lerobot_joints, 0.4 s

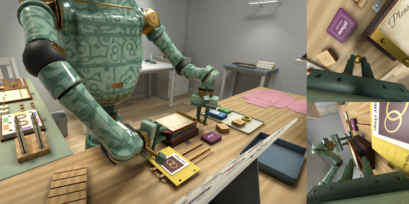R joints 75 13 -133 56 -136 -68 -29, 437 24 873, -23 94 -26, 2 -26 -96, 26. L joints 27 36 -32 99 84 -121 6, 426 280 846, 0 0 -100, -92 -39 0, 21. Torso joints 389. Base. Camera 834 -365 1212, -71 60 -36, 64 77 3
{"right_j1.pos": 74.6, "right_j2.pos": 12.8, "right_j3.pos": -132.8, "right_j4.pos": 56.1, "right_j5.pos": -135.8, "right_j6.pos": -67.5, "right_j7.pos": -28.9, "right_grip.pos": 24, "left_j1.pos": 26.6, "left_j2.pos": 36.4, "left_j3.pos": -32.4, "left_j4.pos": 99.0, "left_j5.pos": 83.6, "left_j6.pos": -121.0, "left_j7.pos": 6.2, "left_grip.pos": 19, "t1.pos": 389.1, "forward.pos": 0.0, "left.pos": 0.0, "turn_left.pos": 0.0}

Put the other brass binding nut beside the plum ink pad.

{"right_j1.pos": 74.4, "right_j2.pos": 12.6, "right_j3.pos": -132.8, "right_j4.pos": 55.7, "right_j5.pos": -135.7, "right_j6.pos": -67.4, "right_j7.pos": -29.1, "right_grip.pos": 24, "left_j1.pos": 24.7, "left_j2.pos": 34.9, "left_j3.pos": -33.0, "left_j4.pos": 94.0, "left_j5.pos": 76.4, "left_j6.pos": -113.2, "left_j7.pos": -7.4, "left_grip.pos": 0, "t1.pos": 389.4, "forward.pos": 0.1, "left.pos": 0.0, "turn_left.pos": 0.0}
